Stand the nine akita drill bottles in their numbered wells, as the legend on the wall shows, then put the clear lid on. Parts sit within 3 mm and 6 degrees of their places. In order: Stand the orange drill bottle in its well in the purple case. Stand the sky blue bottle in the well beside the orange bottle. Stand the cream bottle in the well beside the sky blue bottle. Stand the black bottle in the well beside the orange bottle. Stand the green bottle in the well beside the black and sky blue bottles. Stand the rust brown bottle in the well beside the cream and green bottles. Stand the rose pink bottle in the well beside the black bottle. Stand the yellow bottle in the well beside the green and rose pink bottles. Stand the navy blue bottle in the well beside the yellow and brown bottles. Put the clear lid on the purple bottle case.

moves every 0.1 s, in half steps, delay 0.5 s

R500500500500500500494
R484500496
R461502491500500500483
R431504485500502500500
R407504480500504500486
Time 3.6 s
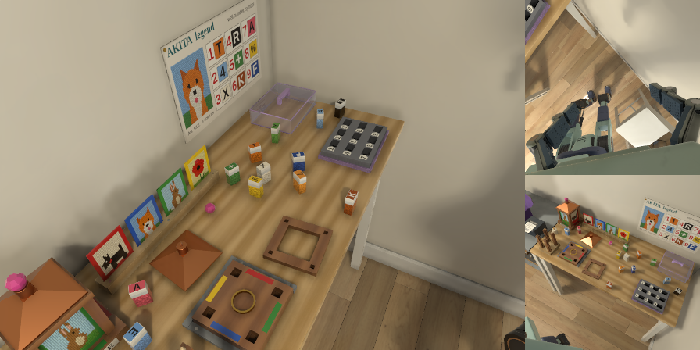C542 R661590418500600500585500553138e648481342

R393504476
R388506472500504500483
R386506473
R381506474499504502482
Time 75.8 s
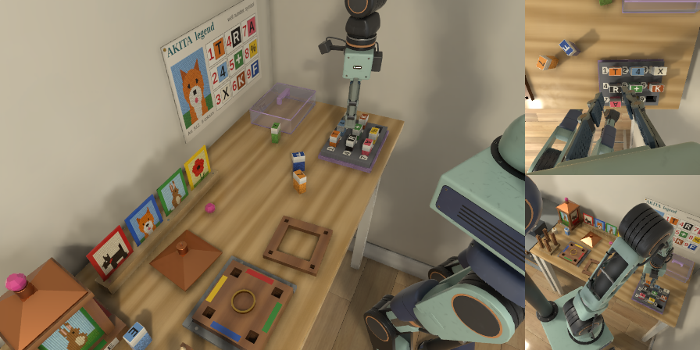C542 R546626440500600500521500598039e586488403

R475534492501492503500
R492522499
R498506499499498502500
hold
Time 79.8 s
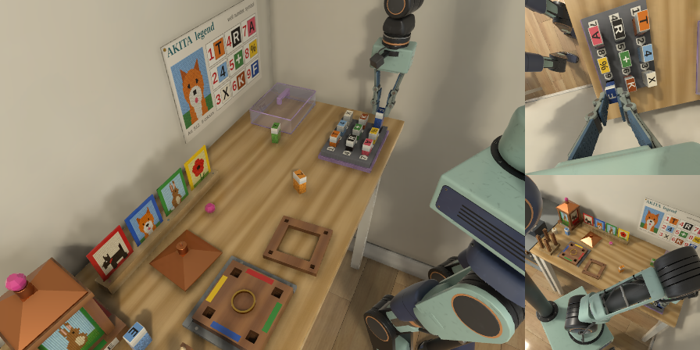C542 R575635462500600500412500548019e609496421

R503510499
R502512501
R500512500
R500510500
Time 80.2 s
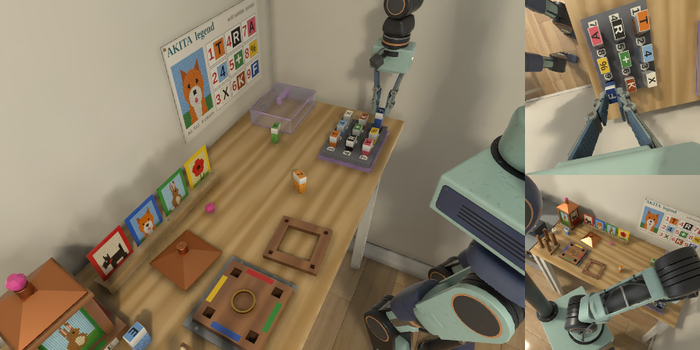C542 R575635462500600500412500548019e609496421

R500510500
R500512500
R500512500
R500512500
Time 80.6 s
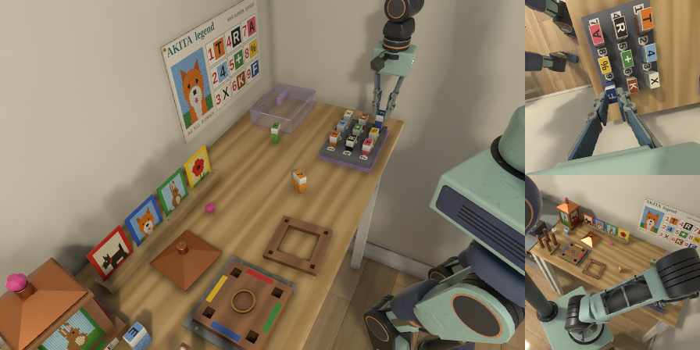C542 R576637462500600499412500547019e609497423

R500510500
R500510500
R500508500
R500506500
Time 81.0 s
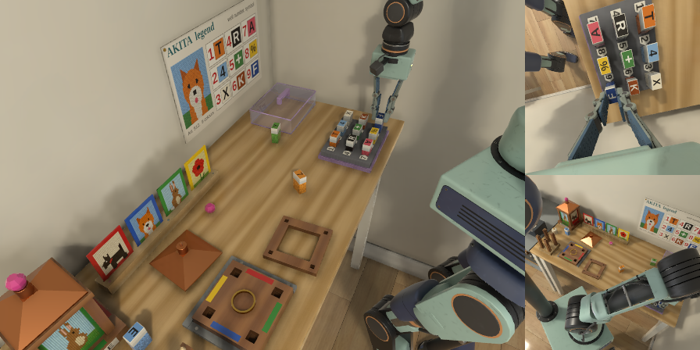C542 R575640462500600500412500547019e608498424

hold
hold
hold
R500500500500500500513
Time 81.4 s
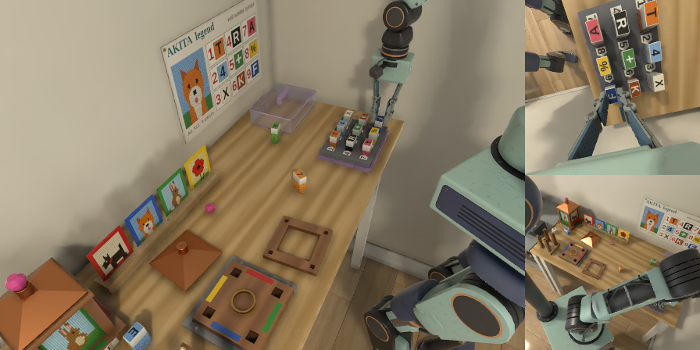C542 R575642462500600500412500547019e607500426

hold
hold
hold
hold
hold
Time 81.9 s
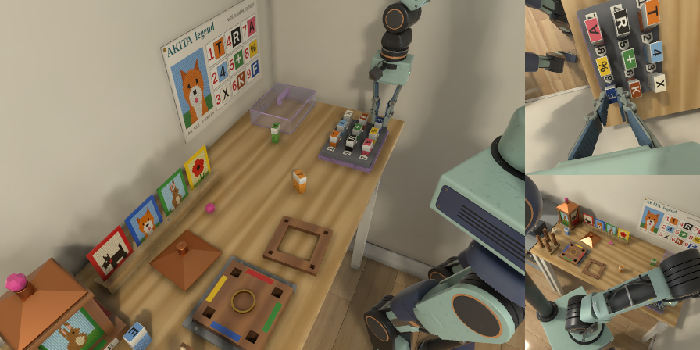C542 R575643462500600500412500547019e607500426

R500488500
R500466500
R491444505
R472430517
R447434530
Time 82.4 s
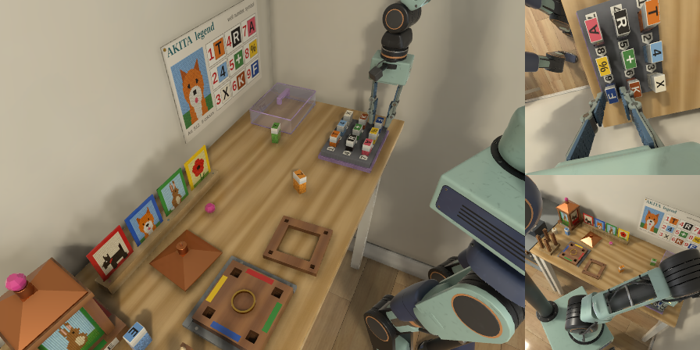C542 R575643462500600500412500547032e607500426

R423452542
R407472549500502500500
R404484552
R404492552
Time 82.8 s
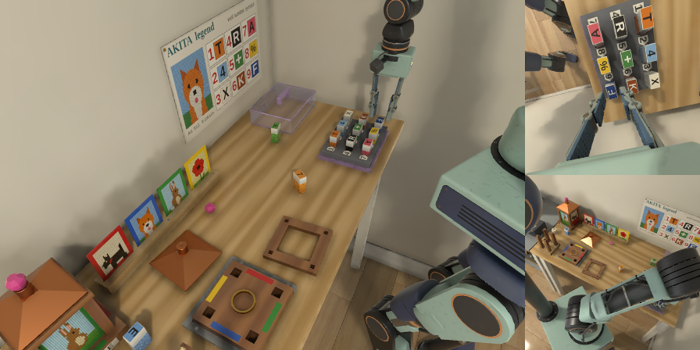C542 R575636462500600500412500547032e609497422

R406496553
R403500554500502500500
R406502553
R406504553
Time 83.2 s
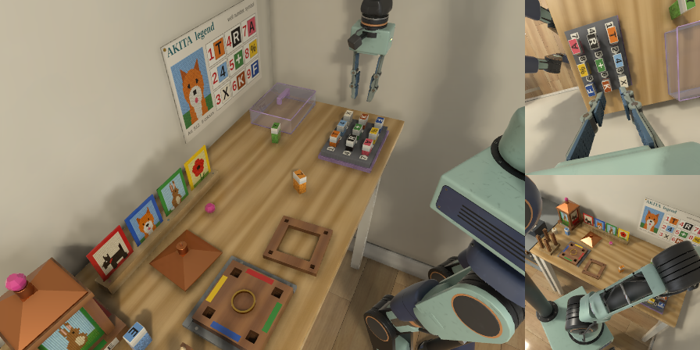C542 R560625471500600500412500548032e604497423

R403506554
R408508551
R417510546504500501500
R438514536
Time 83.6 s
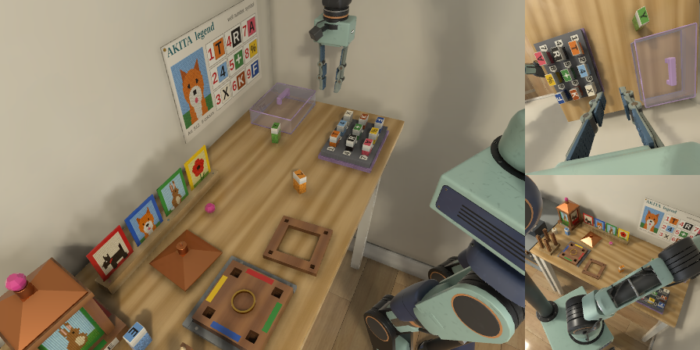C542 R538624482500600499413501548032e591508431

R462520524
R481518514
R493508506
hold
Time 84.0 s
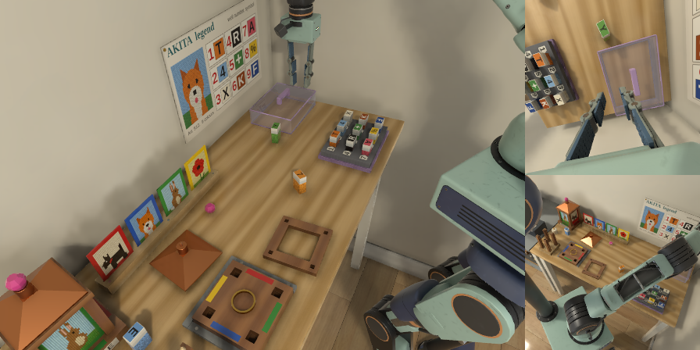C542 R518625493501600498413501549032e576526437

hold
R499500502
R499502502
R500510504
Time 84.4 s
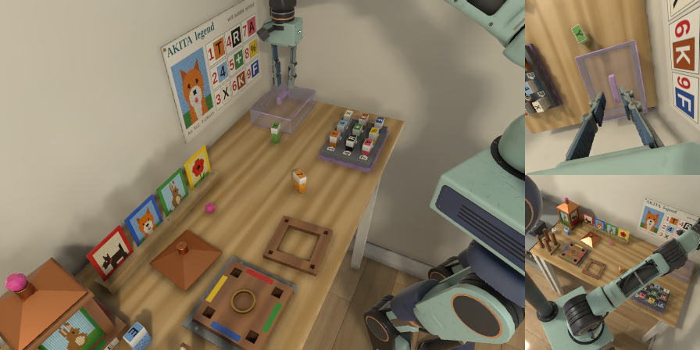C542 R508629499500600499413501549032e567538438

R501520507
R500528506
R500528504
R499524502
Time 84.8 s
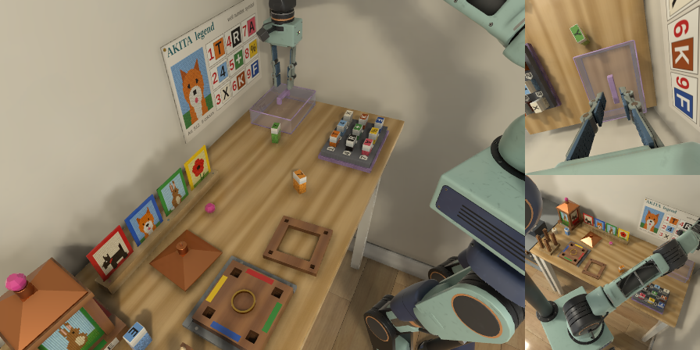C542 R508629499500600500413500549032e568538438

R499516502500502500468
R500510500
R501506498500500500500
hold
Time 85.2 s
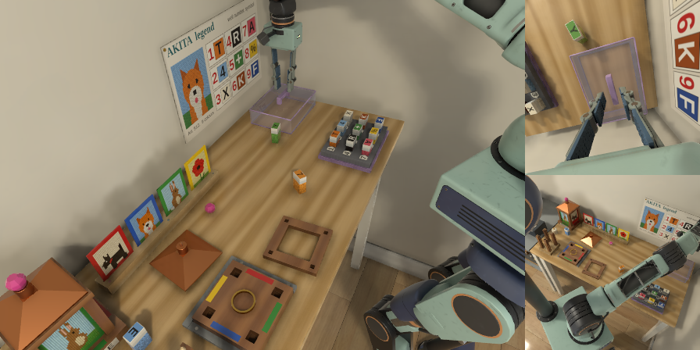C542 R508632500500600500413500549032e567541439

hold
hold
hold
R500478500
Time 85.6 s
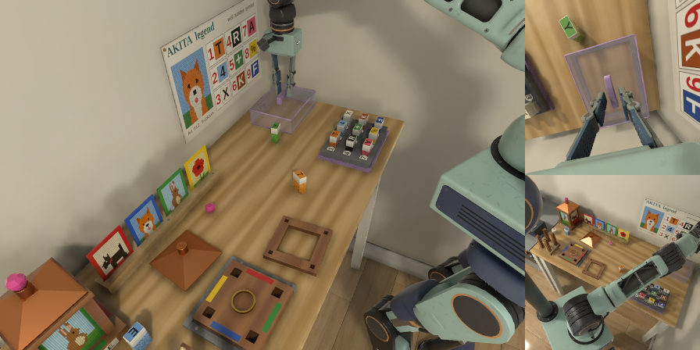C542 R508636500500600500413500550023e566544439

R504454495
R521432480
R539424462
R557436445
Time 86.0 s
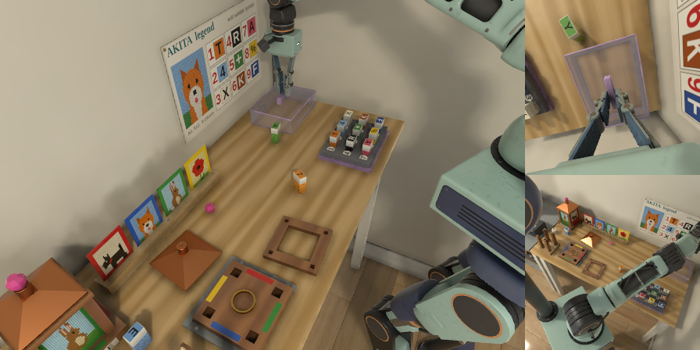C542 R508637500500600500413500549013e566544439

R571456431498498499500
R579474422
R579484422
R579492422
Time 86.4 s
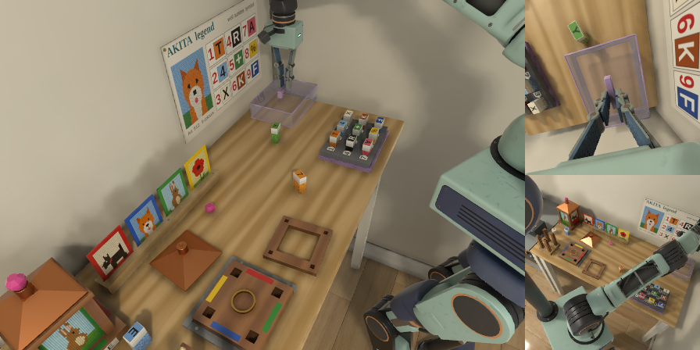C542 R510628498500600500413500549013e569535438

R582498421
R582500421498498499500
R578500424
R571500430
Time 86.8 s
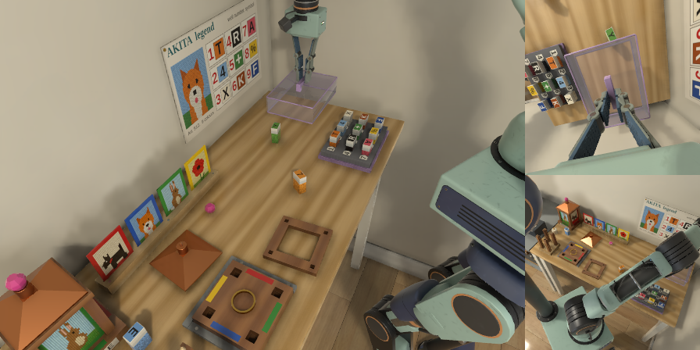C542 R524618484499600501413499549013e584511431

R561502438
R547506454
R528508473
R512506487
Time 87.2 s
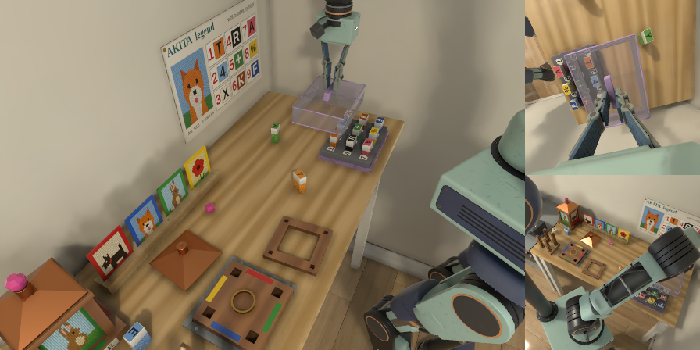C542 R542618467499600501412499548013e595496420

R501502496
hold
hold
R500506500
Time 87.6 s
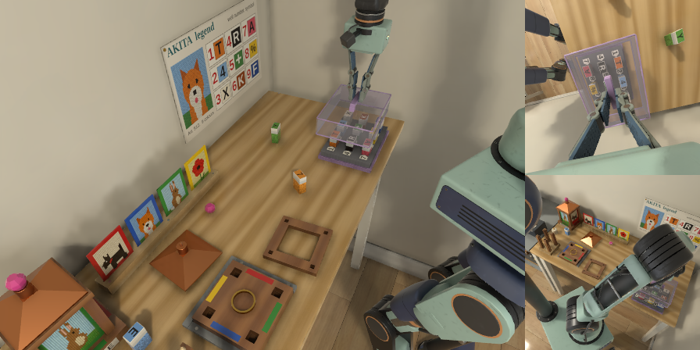C542 R556618454500600501412499548013e602488410

R500516500
R500530500
R499536502
R500536500
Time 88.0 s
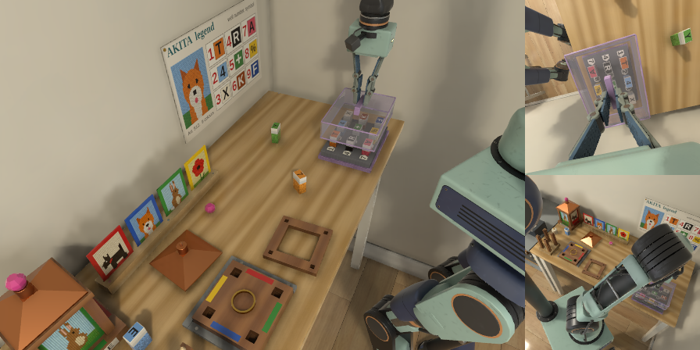C542 R557619452500600500412500548013e602488409

R500528500
R501516498
hold
hold
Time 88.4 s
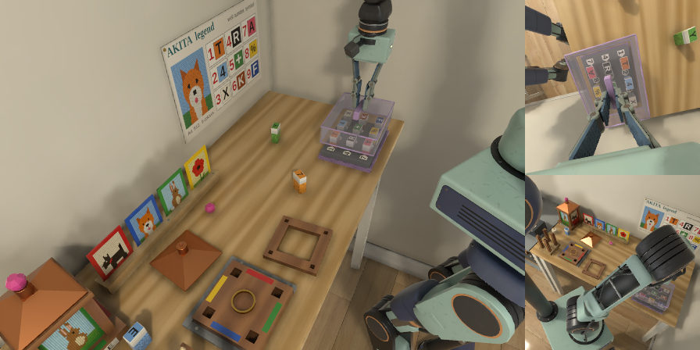C542 R557624452500600500412500548013e601489412

hold
R499502502
R499506502
R500510500
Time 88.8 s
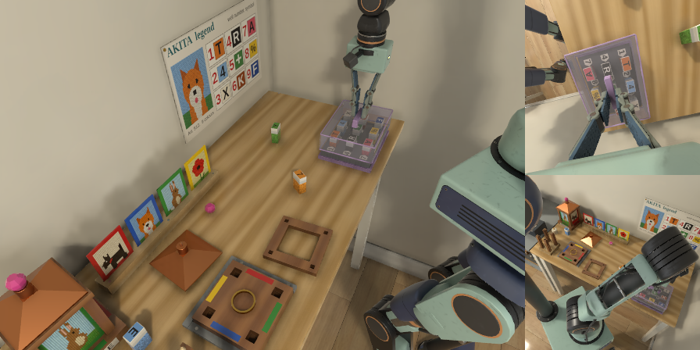C542 R557629452500600500412500548013e599492415

R501510498
R501510498
R500510500
R500512500
R500510500499502502500
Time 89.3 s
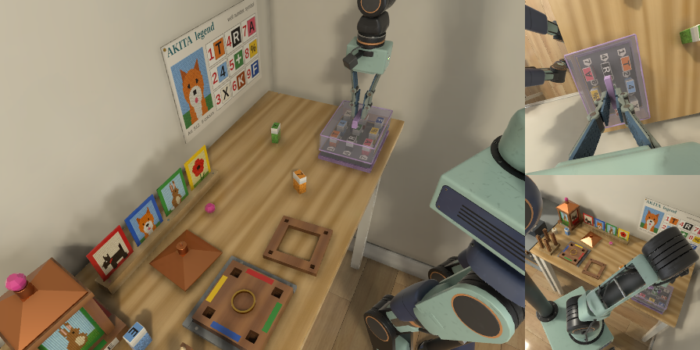C542 R557630453500600500412500548013e599493416

R500508500
R500506500
hold
hold
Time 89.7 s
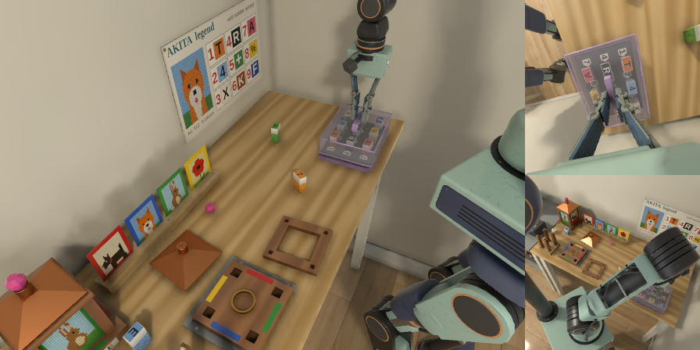C542 R557633452500600500412500548013e598494417

R500500500500500500527
R500502500
hold
hold
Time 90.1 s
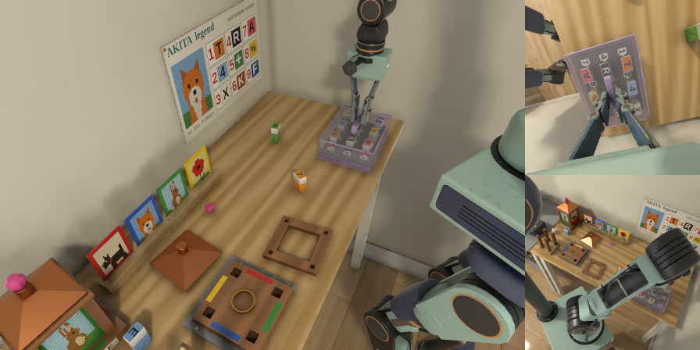C542 R557634453500600500413500548013e598495418

hold
R500490500
R500478500
R501456498
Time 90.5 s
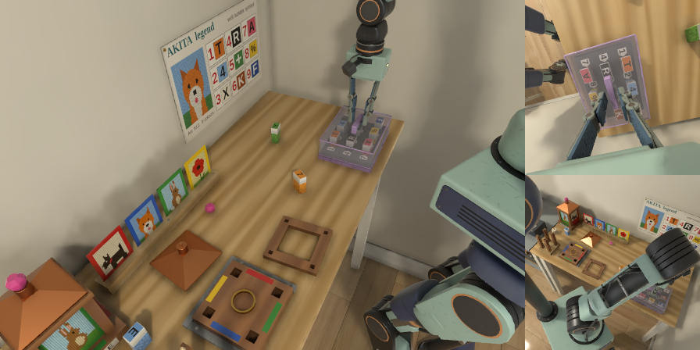C542 R557634453500600500412500548032e598495419

R501434496
R507422488
R513418477
R518432471
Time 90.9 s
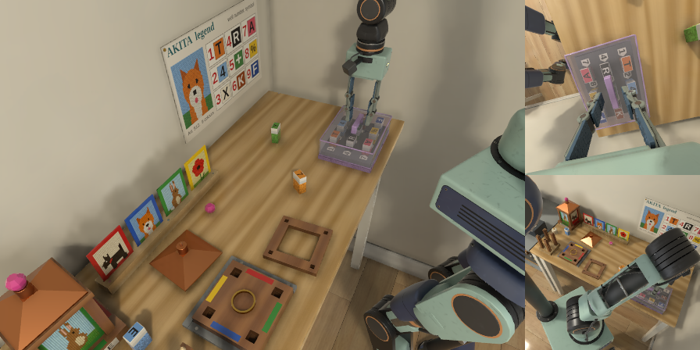C542 R557633453500600500413500548040e598495418

R520450467
R513474477
R506490490
R501500498
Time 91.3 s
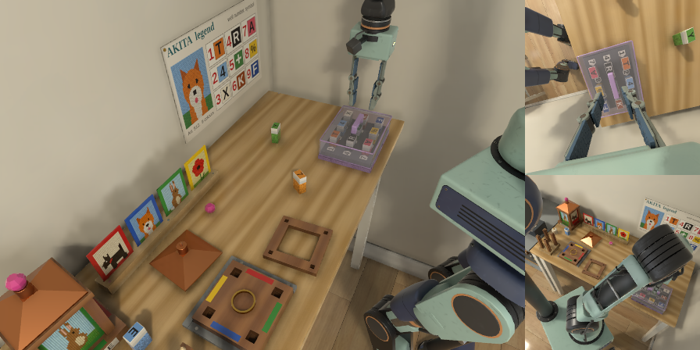C542 R558619451500600500413500549040e602488409

hold
hold
hold
hold
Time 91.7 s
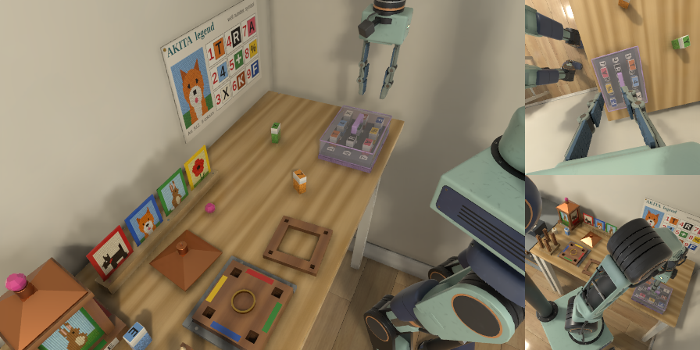C542 R562609445500600500413500549040e606481397

hold
hold
hold
hold
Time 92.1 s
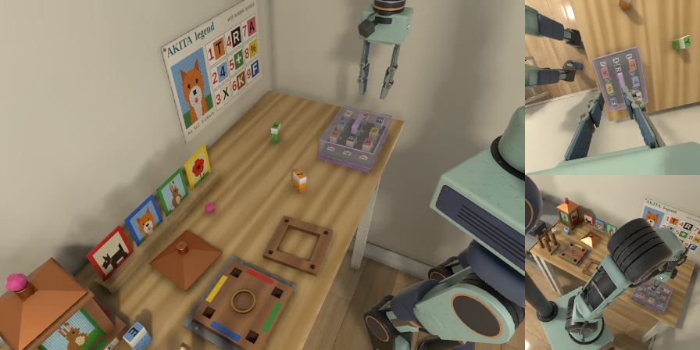C542 R562609445500600500413500549040e606481397

hold
hold
hold
hold
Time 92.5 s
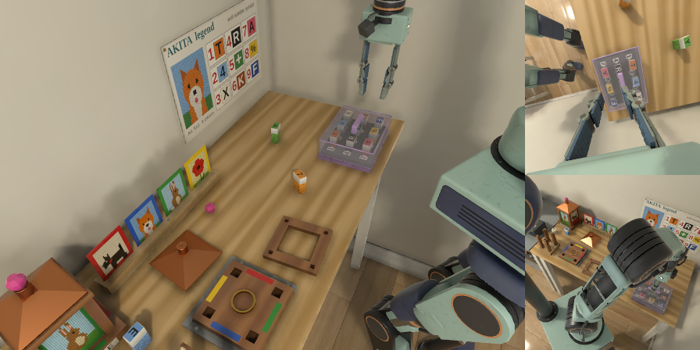C542 R562609445500600500413500548040e606481397

hold
hold
hold
hold
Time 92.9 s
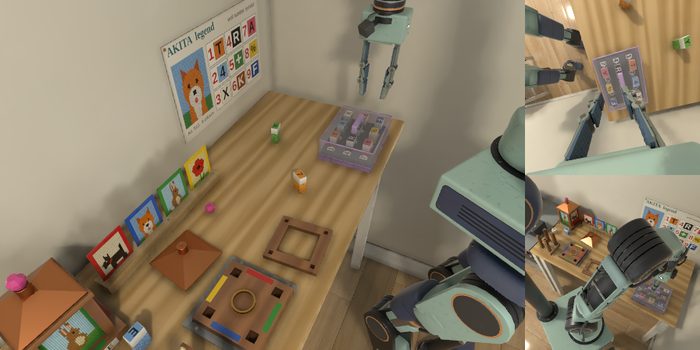C542 R562609445500600500413500548040e606481397

done
